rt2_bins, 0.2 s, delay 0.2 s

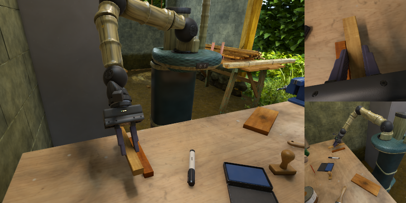R 557 -335 68, 65 12 -75, 19 -98 1, 26. Camera 961 -359 386, -90 19 -39, 20 98 1

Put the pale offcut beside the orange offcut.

0 126 113 124 129 128 127 255
